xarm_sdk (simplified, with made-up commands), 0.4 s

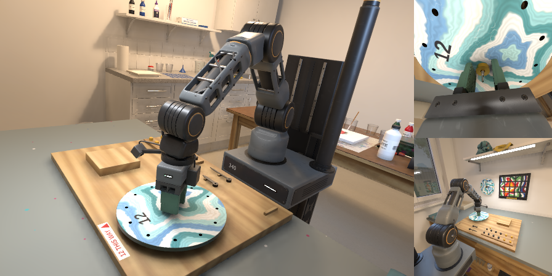R 560 120 60, 1 0 -100, -81 -58 0, 33. Base. Camera 858 517 393, -64 -69 -33, -75 65 12
arm.set_servo_cartesian([560.3, 119.7, 60.5, -179.7, -0.2, -54.5])
arm.set_gripper_position(302)
base.move(0.0, 0.0, 0.0)

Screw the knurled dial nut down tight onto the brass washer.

arm.set_servo_cartesian([560.8, 119.7, 60.4, -179.9, -0.1, -5.7])
